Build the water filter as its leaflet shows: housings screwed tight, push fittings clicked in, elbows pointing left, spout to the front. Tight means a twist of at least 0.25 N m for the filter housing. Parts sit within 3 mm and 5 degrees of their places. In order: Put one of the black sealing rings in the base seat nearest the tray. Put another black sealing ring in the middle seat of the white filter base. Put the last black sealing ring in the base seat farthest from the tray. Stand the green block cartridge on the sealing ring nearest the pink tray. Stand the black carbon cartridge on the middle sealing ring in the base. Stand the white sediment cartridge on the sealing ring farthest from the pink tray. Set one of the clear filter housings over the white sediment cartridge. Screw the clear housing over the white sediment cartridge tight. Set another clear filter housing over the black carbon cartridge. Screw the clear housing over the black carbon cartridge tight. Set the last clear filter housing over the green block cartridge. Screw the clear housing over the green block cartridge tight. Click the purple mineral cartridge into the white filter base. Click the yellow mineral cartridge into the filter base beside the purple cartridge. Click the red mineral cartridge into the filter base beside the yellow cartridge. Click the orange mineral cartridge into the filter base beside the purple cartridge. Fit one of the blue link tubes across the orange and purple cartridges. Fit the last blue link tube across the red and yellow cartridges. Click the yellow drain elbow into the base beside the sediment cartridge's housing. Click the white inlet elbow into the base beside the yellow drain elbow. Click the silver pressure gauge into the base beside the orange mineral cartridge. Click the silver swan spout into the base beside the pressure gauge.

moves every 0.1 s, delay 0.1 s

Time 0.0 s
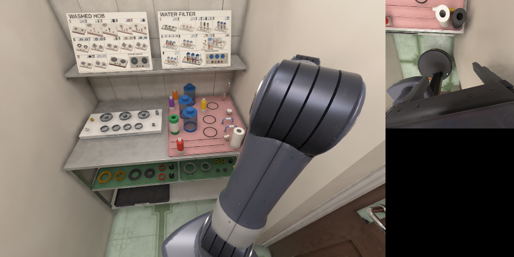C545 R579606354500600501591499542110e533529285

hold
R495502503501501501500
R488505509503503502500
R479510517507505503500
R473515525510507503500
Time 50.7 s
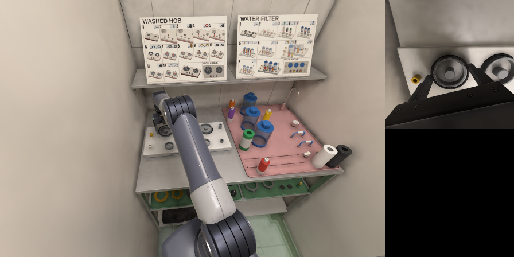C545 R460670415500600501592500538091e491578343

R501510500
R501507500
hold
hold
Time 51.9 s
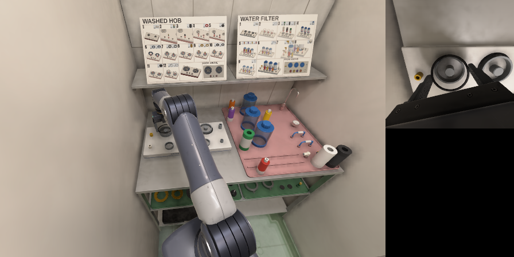C545 R460666415500600501592500538091e491576343

hold
R500502499503500501500
R500505499507500503500
R500504499510500503500
R501504499510500503500
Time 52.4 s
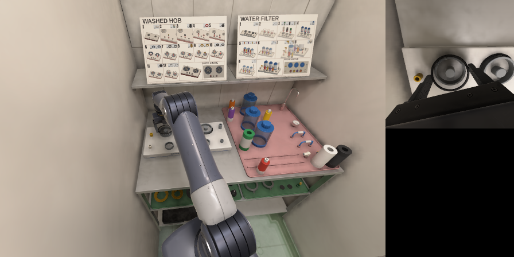C545 R460668415497600508592499538091e492574341

R501506499507500502500
R501508499504500501500
R500510499
R501510500
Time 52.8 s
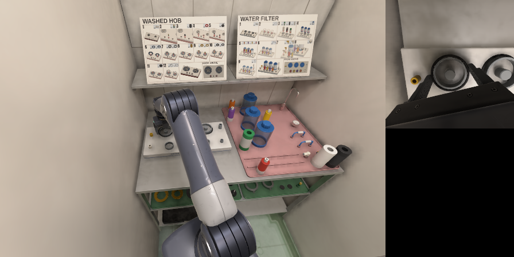C545 R460672415495598517592498538091e492570339

R501506500
hold
R500501499500500500500
hold
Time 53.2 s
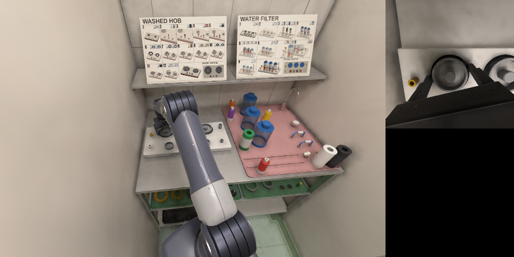C545 R460673415494598517592499538091e492571340

R501501499
hold
R501501499500500500514
hold
hold
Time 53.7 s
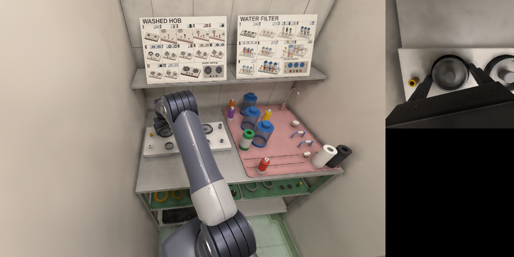C545 R460673416494598516592499538101e492571340

hold
hold
hold
R501493498
R501485497
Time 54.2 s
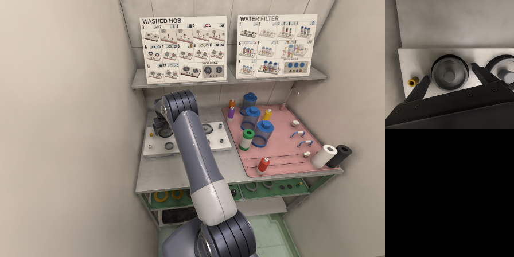C545 R460673415494599516592499538105e492571340

R503478496501501499500
R507476494
R518473493500503500500
R530472491500506501500
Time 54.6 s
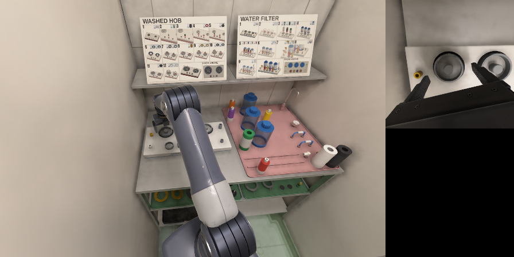C545 R464662413495598517593498536105e495563335

R540475489501508501500
R547481489501509500500
R550485489501509500500
R551487489501510500500
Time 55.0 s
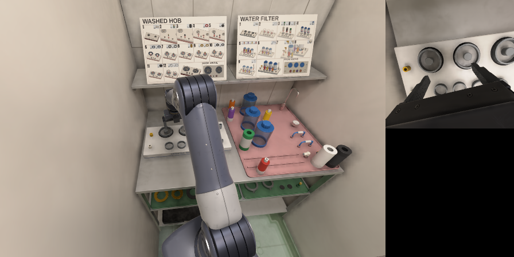C545 R483653408496598519597499524105e505552328

R552488489501510500500
R551490489501510500500
R551490489501510500500
R552490489501510500500
